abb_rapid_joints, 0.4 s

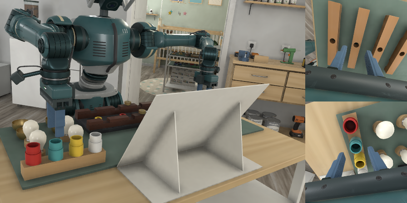R joints 107 38 -121 47 -67 85 -85, 596 -404 132, 0 0 -100, -100 2 0, 54. L joints 107 74 -111 116 -88 84 -51, 390 343 73, 0 0 -100, 100 -3 0, 43. Torso joints 316. Base. Camera 1290 -630 444, -76 58 -30, 58 81 10
T_ROB_R: MoveAbsJ [107.3,38.4,-120.7,47.3,-66.6,85.1,-84.8], vmax, fine, tool0;
T_ROB_R: g_MoveTo 54.0;
T_ROB_L: MoveAbsJ [106.7,74.2,-111.0,115.9,-88.1,83.6,-51.2], vmax, fine, tool0;
T_ROB_L: g_MoveTo 43.1;
Set_torso [315.7];
Set_base [0.0,0.0,0.0];

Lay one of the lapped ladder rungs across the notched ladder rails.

T_ROB_L: MoveAbsJ [105.8,74.2,-113.8,115.4,-89.9,80.4,-50.2], vmax, fine, tool0;
Set_base [-0.1,0.0,0.0];
